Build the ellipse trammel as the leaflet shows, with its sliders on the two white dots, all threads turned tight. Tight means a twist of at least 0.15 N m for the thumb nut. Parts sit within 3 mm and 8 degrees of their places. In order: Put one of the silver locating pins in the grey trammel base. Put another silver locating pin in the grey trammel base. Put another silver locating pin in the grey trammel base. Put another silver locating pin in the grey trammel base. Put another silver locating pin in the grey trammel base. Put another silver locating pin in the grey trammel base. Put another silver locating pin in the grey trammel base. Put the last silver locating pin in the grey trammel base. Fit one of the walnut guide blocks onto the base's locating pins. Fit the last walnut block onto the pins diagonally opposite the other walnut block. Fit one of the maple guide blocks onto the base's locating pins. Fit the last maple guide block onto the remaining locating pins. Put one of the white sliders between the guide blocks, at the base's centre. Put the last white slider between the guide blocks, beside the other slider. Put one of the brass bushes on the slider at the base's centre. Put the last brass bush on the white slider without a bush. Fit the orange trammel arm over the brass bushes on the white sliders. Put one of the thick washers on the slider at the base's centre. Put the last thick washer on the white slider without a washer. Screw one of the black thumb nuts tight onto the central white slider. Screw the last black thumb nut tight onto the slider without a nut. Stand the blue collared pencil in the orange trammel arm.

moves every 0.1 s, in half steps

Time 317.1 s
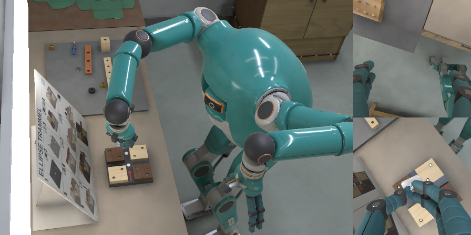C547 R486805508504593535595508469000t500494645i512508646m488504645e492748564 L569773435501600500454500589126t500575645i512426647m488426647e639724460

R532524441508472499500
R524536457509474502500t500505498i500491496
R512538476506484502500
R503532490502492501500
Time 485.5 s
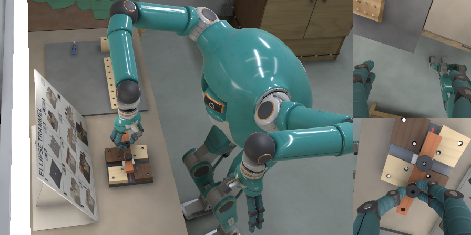C547 R488814516500600500418500443016t500482645i512515646m488517646e479737588 L569773435501600500454500589126t500575645i512426647m488426647e639724460

R501500498500608500500e511478496
R501502498500610500500
R503502497500610500500
R501502498500608500500e518476489
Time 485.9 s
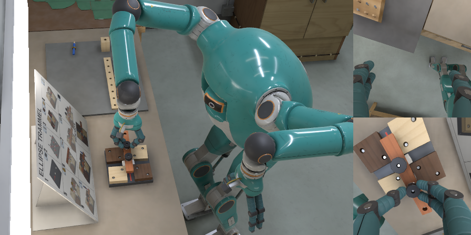C547 R488814516500600500405500532016t500482645i512515646m488517646e482733587 L569773435501600500454500589126t500575645i512426647m488426647e639724460

R500500497502608501500
R500500497502610501500
R498502499500610500500e518478492
R500502500500584500500
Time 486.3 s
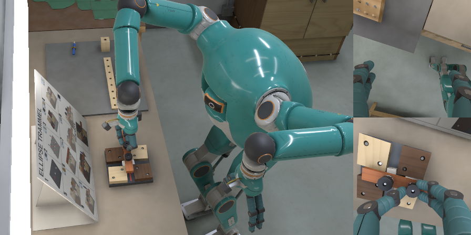C547 R488814515499600500457500590016t500482645i512515646m488517646e486727585 L569773435501600500454500589126t500575645i512426647m488426647e639724460

R500500500500540500500
hold
hold
Rt500505499i500497499m500495499
hold
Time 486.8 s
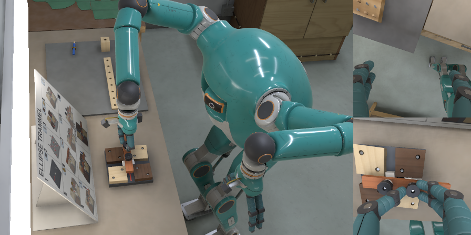C547 R488814515499600500466500594017t500482645i512515646m488517647e487726584 L569773435501600500454500589126t500575645i512426647m488426647e639724460

hold
Rt500503499i500498499m500498499
Rt500500499i500499500m500500499
Rt500499500i500501500m500502500
Rt500497500i500503500m500503500
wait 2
Ri500503500
Rm500501500
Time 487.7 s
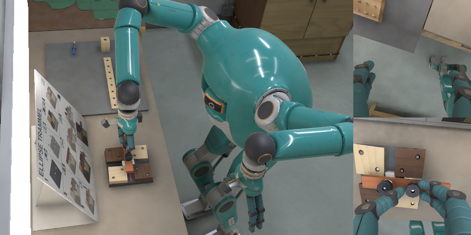C547 R488815515499600500466500594024t500478645i512519646m488520646e487726584 L569773435501600500454500589126t500575645i512426647m488426647e639724460

R500500500500476500500
R500500500500430500500
R502500501500400500500e484520507
R502500501498392499500
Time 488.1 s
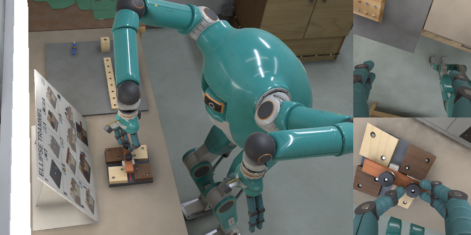C547 R488815515499600500429499570025t500478645i512521646m488521646e484729585 L569773435501600500454500589126t500575645i512426647m488426647e639724460

R502500501498392499500e485520508
R499502502500392500500
R499500502500390500500
R499498502500392500500e488520505
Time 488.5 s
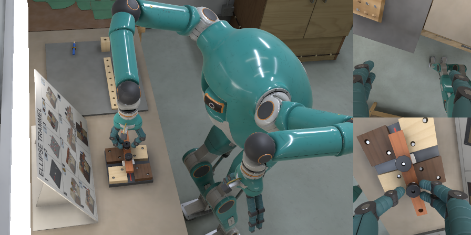C547 R488815516500600500400500495025t500478645i512521646m488521646e481735587 L569773435501600500454500589126t500575645i512426647m488426647e639724460

R499500502500392500500
R499500502498390499500e489520504
R499500502498390499500
R499500502500392500500
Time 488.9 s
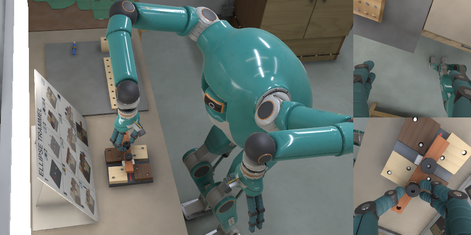C547 R488814516500600499436500423025t500478645i512521646m488521646e478739589 L569773435501600500454500589126t500575645i512426647m488426647e639724460

R499502502500392500500e493516502
R498500499500390500500
R498500499500390500500
R498502499500392500500e494518500
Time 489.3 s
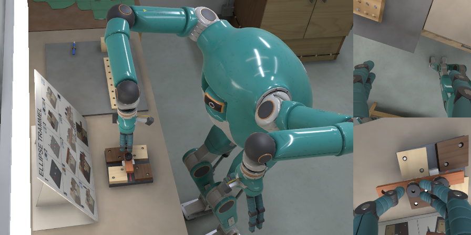C547 R488815516500600500514500401025t500478645i512521646m488521646e477743589 L569773435501600500454500589126t500575645i512426647m488426647e639724460

R497500500500392500500
R498498499500390500500e497510500
R498500499500390500500
R500500497500392500500
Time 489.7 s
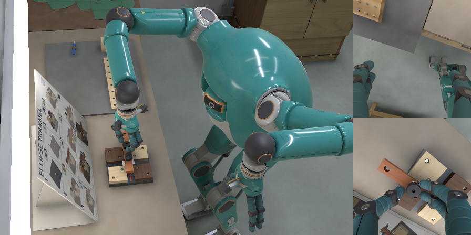C547 R488814516500600500576500435025t500478645i512521646m488521646e476746589 L569773435501600500454500589126t500575645i512426647m488426647e639724460

R498502499500392500500e497514497
R500500500500392500500
R501498498500390500500e498508499
R501500498500390500500
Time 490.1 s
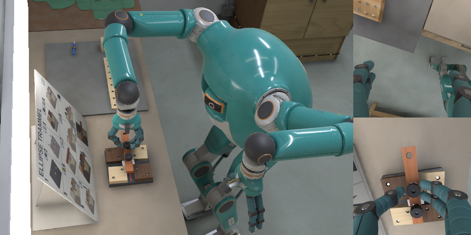C547 R488814515500600500597500522025t500478645i512521646m488521646e475749589 L569773435501600500454500589126t500575645i512426647m488426647e639724460

R501500498500390500500
R501500498500392500500e498510499
R500500500500392500500
R501500498500390500500e498510499
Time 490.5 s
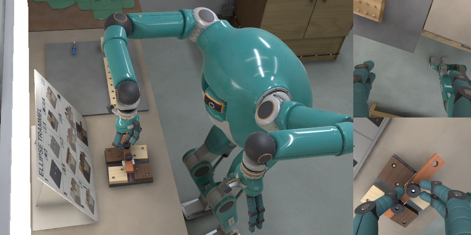C547 R488814515499600500558500581025t500478645i512521646m488521646e475752589 L569772435500600500454500589126t500575645i512426647m488426647e639724460

R501502498500414500500t500504500i500495500m500495500
R500500500500460500500
Rt500504500m500495500
Rt500499500i500495500m500499500
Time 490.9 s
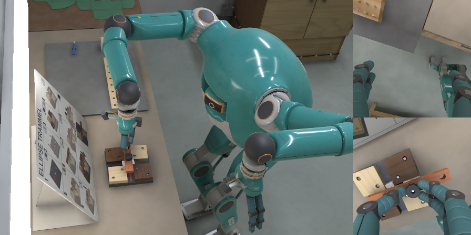C547 R488815515499600500513500599019t500480646i512517647m488517647e474753589 L569773435501600500454500589126t500575645i512426647m488426647e639724460

Rt500503499i500498499m500498499
Rt500506498i500497499m500496499
Rt500509497i500496498m500495498
hold
R500500500500524500500i500495498m500494498
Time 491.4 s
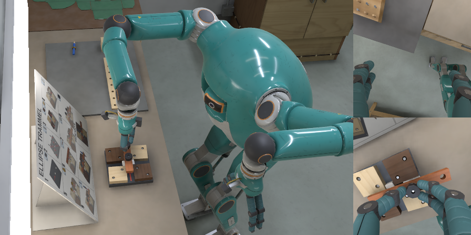C547 R488815515499600500516500599017t500482645i512517646m488517646e474753589 L569773435501600500454500589126t500575645i512426647m488426647e639724460

R500500500500568500500e502490501
R498500499500598500500
R497500500500608500500t500508497i500494498e503486500
R499500502500608500500m500493498
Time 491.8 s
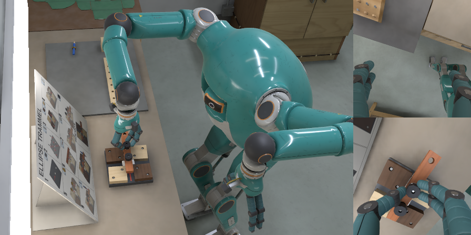C547 R488815515500600500577500563017t500482645i512516646m488517646e475751589 L569772435500600500454500589126t500575645i512426647m488426647e639724460

R499500502500608500500
R499500502500610500500e502490501
R499500502500610500500
R500500500502608501500e504484498
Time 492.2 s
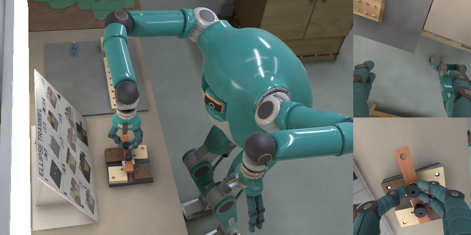C547 R488815516500600500599500486017t500482645i512516646m488517646e475749589 L569773435501600500454500589126t500575645i512426647m488426647e639724460

R502500501502608501500
R502500501500610500500e506482502
R500502503500610500500
R500500500500608500500
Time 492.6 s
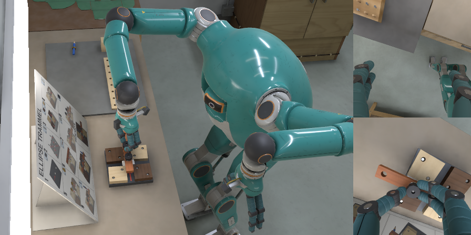C547 R488815516500600500557500418017t500482645i512516646m488517646e476745589 L569773435501600500454500589126t500575645i512426647m488426647e639724460

R500500500500608500500e504488498
R500500500502610501500
R503500500502610501500e508480497
R503502500500608500500
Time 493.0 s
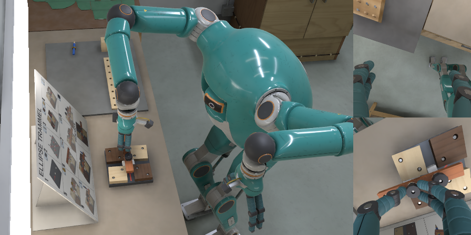C547 R488815516500600500478500403017t500482645i512516646m488517646e477742589 L569773435500600500454500589126t500575645i512426647m488426647e639724460

R503500500500608500500e508480497
R500500500500610500500
R501502498500610500500
R501502498500608500500e511478496
